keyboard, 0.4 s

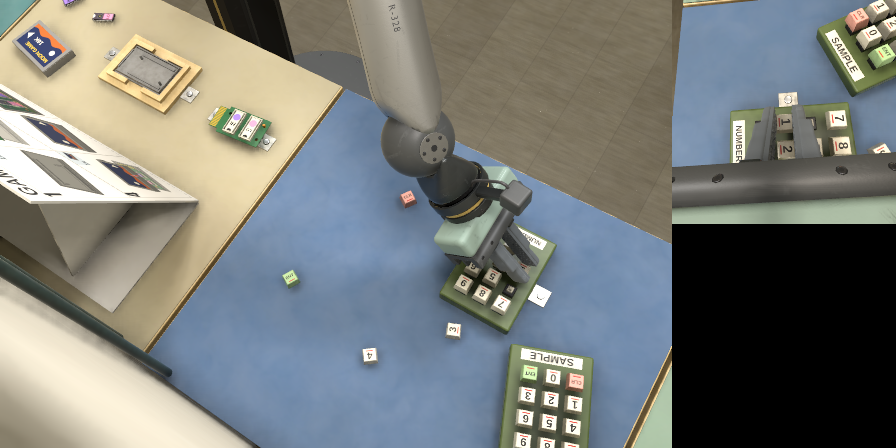R 143 768 287, 55 76 -36, -55 0 -84, 15. Base. Camera 822, -10 90 42, 99 11 0

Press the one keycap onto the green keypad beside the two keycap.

> r2 x15
